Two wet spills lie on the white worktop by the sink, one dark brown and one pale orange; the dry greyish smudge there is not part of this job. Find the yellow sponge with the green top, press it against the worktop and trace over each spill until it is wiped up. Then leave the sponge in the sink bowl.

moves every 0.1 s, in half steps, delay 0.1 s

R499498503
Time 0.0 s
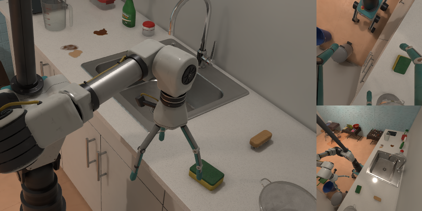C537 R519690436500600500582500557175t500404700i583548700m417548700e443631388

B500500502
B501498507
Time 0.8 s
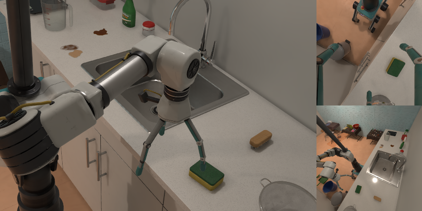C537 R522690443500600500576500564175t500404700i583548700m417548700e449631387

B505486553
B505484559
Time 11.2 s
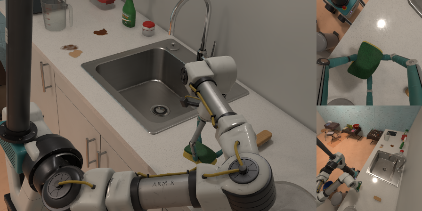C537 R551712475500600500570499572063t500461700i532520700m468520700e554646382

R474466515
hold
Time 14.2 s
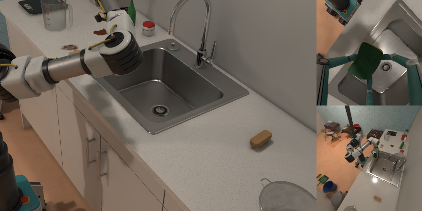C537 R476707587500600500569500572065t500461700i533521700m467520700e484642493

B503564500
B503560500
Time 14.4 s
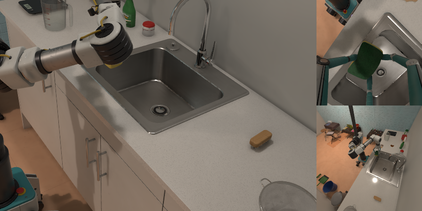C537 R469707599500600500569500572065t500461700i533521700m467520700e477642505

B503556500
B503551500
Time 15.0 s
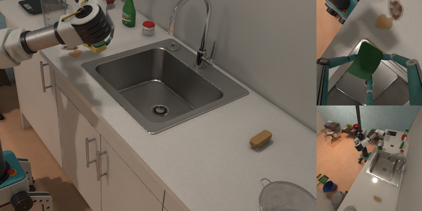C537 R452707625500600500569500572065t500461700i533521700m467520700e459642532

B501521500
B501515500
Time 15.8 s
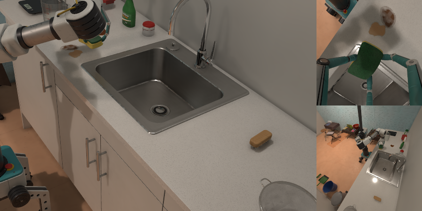C537 R448707631500600500569500572065t500461700i533521700m467520700e454643540

hold
hold
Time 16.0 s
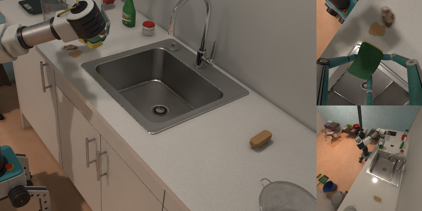C537 R448707631500600500569500572065t500461700i533521700m467520700e454642540

hold
hold
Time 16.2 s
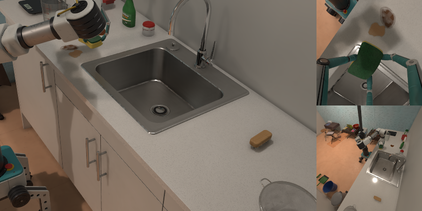C537 R448707632500600500569500572065t500461700i533521700m467520700e454642541

R490508512500504500500
R482520527500506500500
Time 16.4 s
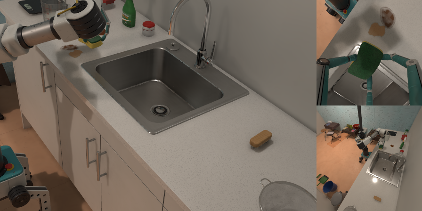C537 R448707632500600500569500572065t500461700i533521700m467520700e454642541

R467542552500514500500
R456560570500518500500
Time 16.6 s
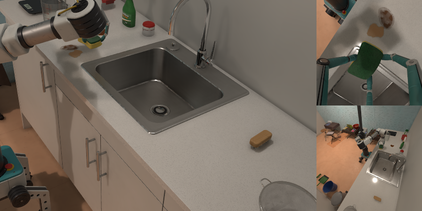C537 R446709634500600500571500571065t500461700i533521700m467520700e454642542

R450574580500522500500
R450580580500522500500e506514581
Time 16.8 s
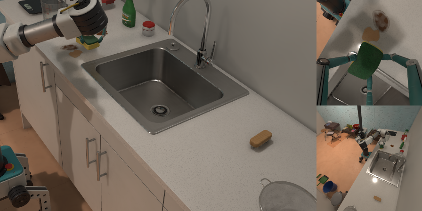C537 R443714640500600500574500567065t500461700i533521700m467520700e455643548

R461580561502518499500
R470576539
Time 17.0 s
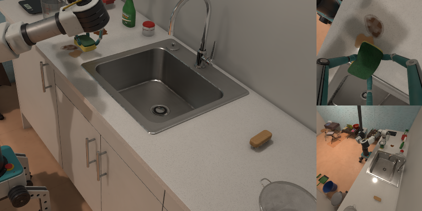C537 R439721646500600499578501562065t500461700i533521700m467520700e455644555

R474564510
R471550490
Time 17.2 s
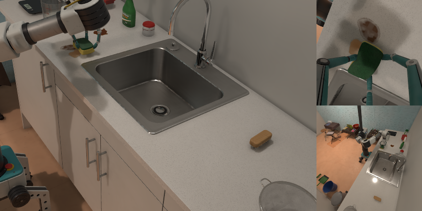C537 R437727649500600500580500560065t500461700i533521700m467520700e456645560

R461530475
R449514465
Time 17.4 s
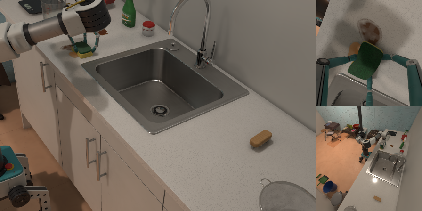C537 R435731648500600500580500560065t500461700i533521700m467521700e456647560

R441506462t500504500e499494476
R439504465
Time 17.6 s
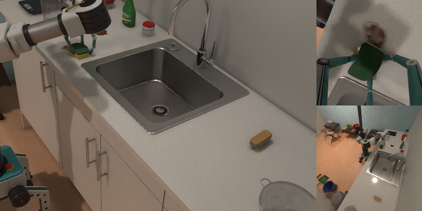C537 R432732646501600501580499560065t500462699i533521700m467521700e457648559

R444502481
R455502500
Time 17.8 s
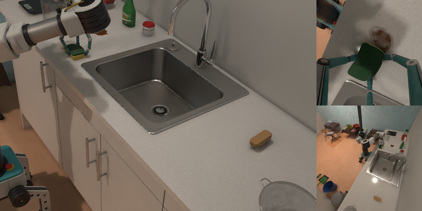C537 R427732643501600501580499560065t500462700i533521700m467521700e456646557

R477500522
R501500538
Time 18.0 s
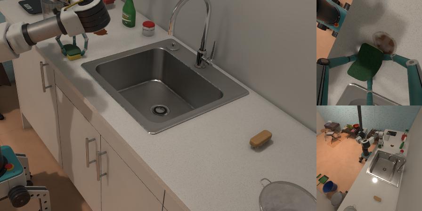C537 R424732643501600501580499560065t500462700i533521700m467521700e456646558

R524500544
R542500546
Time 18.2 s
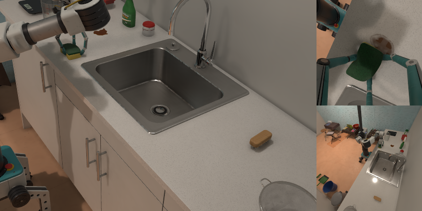C537 R424732646500600500580500560065t500461700i532520700m466520700e456646560

R550492543
R548482539
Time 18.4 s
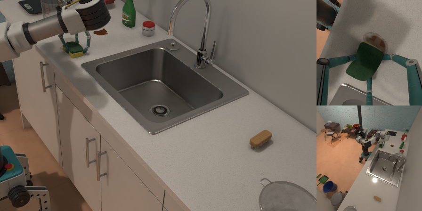C537 R428732649500600500580500560065t500461700i532520700m467520700e456646563

R538462537e494490519
R526446541e488478521
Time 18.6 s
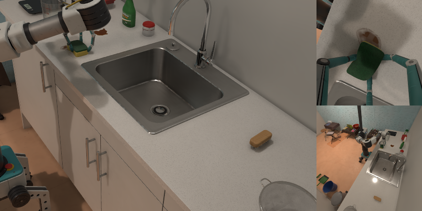C537 R432731652500600500580500560065t500461700i533520700m467520700e456647564

R521444561
R517458585
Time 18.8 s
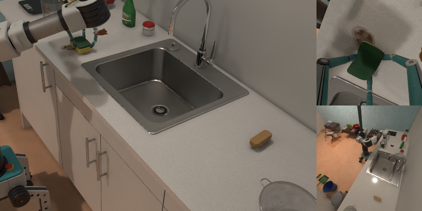C537 R434727656500600500580500560065t500461700i533520700m467520700e455646566

R520476615
R523488633
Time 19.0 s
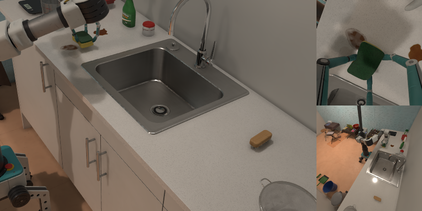C537 R436724663500600500580500560065t500461700i533520700m467520700e454644571

R525494643
R525498643e454520634
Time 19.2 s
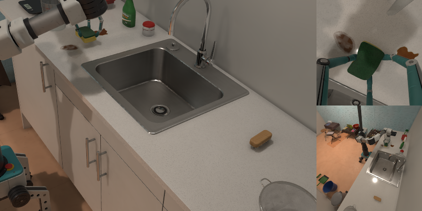C537 R438723674500600500580500560065t500461700i533520700m467520700e452645580

R523508629
R520518610
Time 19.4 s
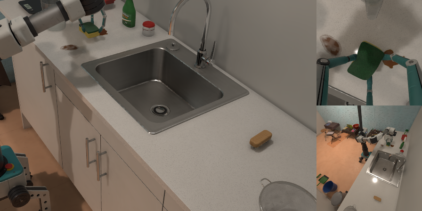C537 R440723685499600499580501560065t500461700i533520700m467520700e448647591

R514534575
R514546547
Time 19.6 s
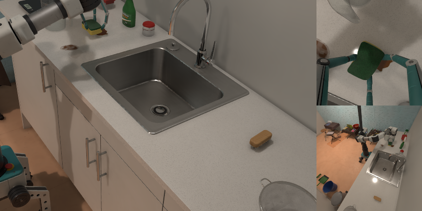C537 R442725694499600499580501560065t500461700i533520700m467520700e444649600

R517546530
R527536527
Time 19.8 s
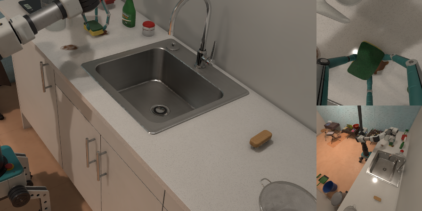C537 R443729698500600500580501560065t500461700i533520700m467520700e442652605

R538522533
R547510537
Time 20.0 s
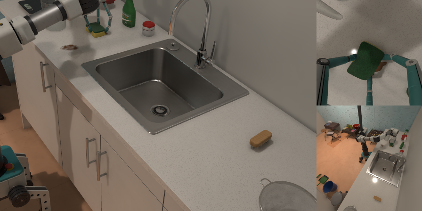C537 R446732700500600500580500560065t500461700i533520700m467520700e442655607

R554506538
R554504534
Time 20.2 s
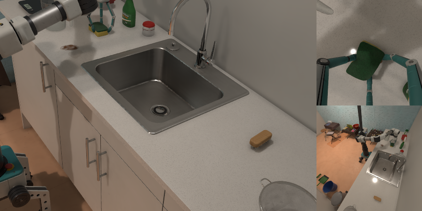C537 R450732703500600500580500560064t500460700i533520700m467520700e440657610

R545502516e481514529
R530502494
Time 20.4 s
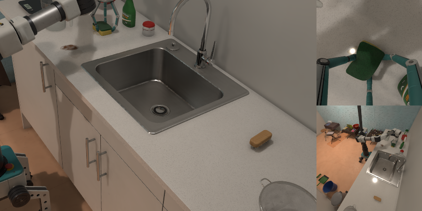C537 R453732705500600500580500560064t500460700i533520700m467520700e438659614

R506500475
R483500461
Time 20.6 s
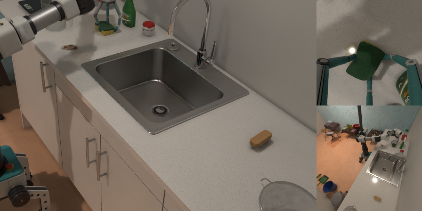C537 R456732705500600500580500560064t500460700i533520700m468520700e437659615

R460500455
R448498452
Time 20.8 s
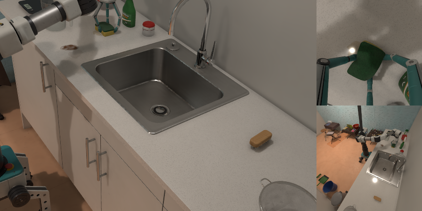C537 R455732702500600500580500560064t500461700i533521700m468521700e439658612

R446490457
R450478462e515474466
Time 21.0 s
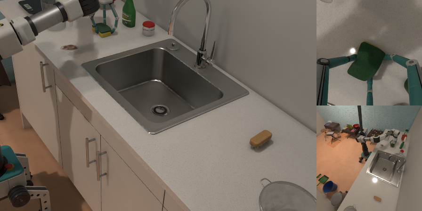C537 R452732699501600501580499560064t500461700i533521700m468521700e442656607

R467456465e508468471
R486436462e507462468
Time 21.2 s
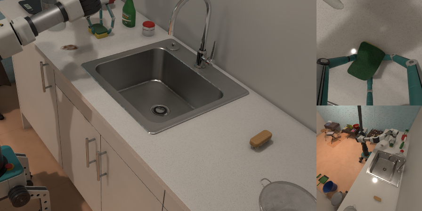C537 R448731696501600501580499560064t500461700i533521700m468521700e444655604

R512428447e511464454
R530434434
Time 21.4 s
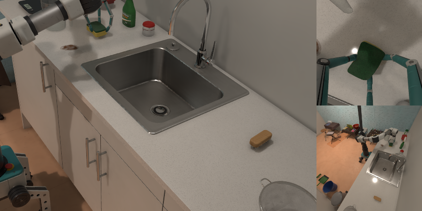C537 R447726693501600501580499560064t500461700i533521700m468520700e445651601

R536450433
R531466445
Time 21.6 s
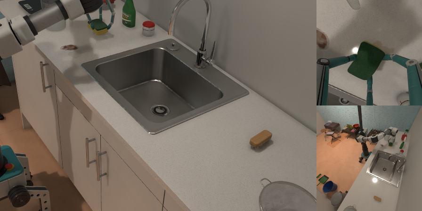C537 R450720687500600501580499560064t500461700i533521700m468520700e446648596

R519482466
hold
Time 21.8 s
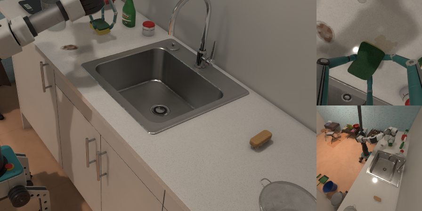C537 R453718683500600501580499560064t500461700i533521700m468520700e448647591

hold
hold
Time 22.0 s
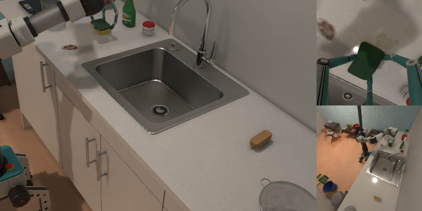C537 R454718682500600501580500560064t500461700i533521700m468520700e449646589

hold
R505498487
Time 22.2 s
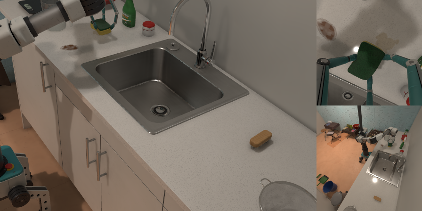C537 R454718682500600500580500560064t500461700i533521700m468520700e449646589

R515498471
R534500441
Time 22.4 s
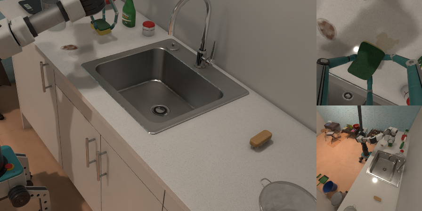C537 R454718681500600500580500560064t500461700i533521700m468520700e449646589

R548502416e528502422
R563506396
